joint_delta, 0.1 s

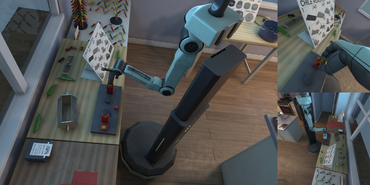R joints -41 -4 116 -22 -101 79, 421 225 178, -9 27 -96, 74 -62 -24, 17, tips 20 39 148, 30 75 149, 8 75 149, -13 52 68. Torso joints 824. Base. Camera -301 766 1352, 37 -45 -81, -62 -77 15

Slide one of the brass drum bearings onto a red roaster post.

R503496496505515496485t501517495i499492497m500492497r500500500 B500500500
